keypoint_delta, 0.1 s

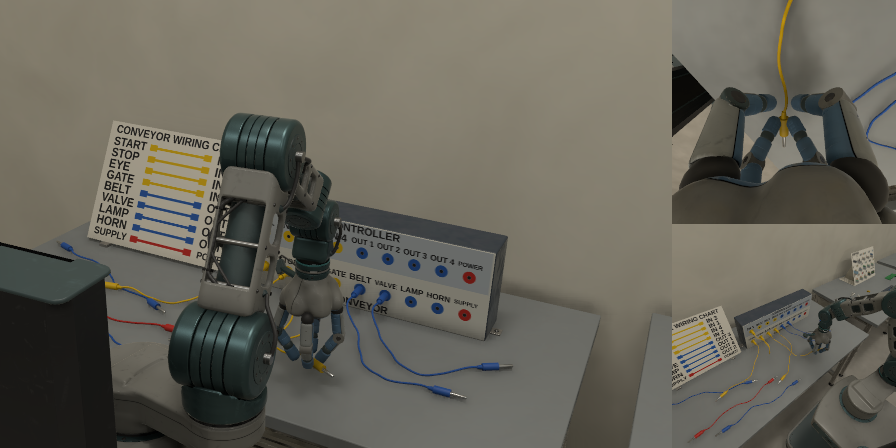R -13 759 1221, 0 100 -1, 99 0 -11, 26, tips 0 -27 158, 26 0 157, 0 19 159, -19 0 160. Base. Camera 1625, 2 38 92, 100 -5 0

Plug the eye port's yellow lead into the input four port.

R500494508515500498485500502t500500500i500500500m500486493r514500493 B500500500
